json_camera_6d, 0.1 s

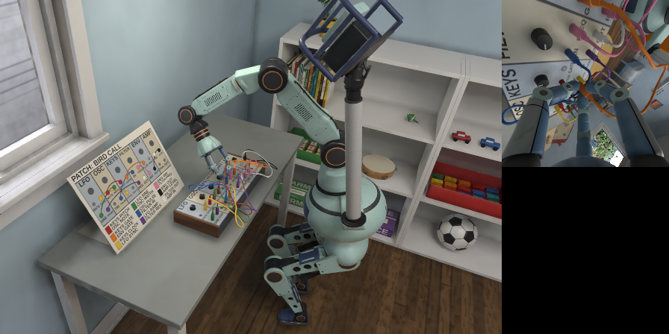R -105 23 1545, 48 87 7, 62 -29 -73, 12, tips 0 -19 148, 11 3 147, -11 2 146. Base. Camera 1787, 7 -81 -58
{"arm": {"position": [-0.105, 0.023, 1.545], "rotation": [0.621, -0.396, 0.676, 0.617, -0.285, -0.734], "gripper": 0.012, "thumb": [0.000, -0.019, 0.148], "index": [0.011, 0.003, 0.147], "middle": [-0.011, 0.002, 0.146]}, "base": [0.000, 0.000, 0.000]}

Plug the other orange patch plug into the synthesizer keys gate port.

{"arm": {"position": [-0.105, 0.037, 1.553], "rotation": [0.623, -0.395, 0.675, 0.617, -0.283, -0.734], "gripper": 0.000, "thumb": [0.000, -0.017, 0.147], "index": [-0.005, -0.001, 0.139], "middle": [0.006, -0.002, 0.137]}, "base": [0.000, 0.000, 0.000]}
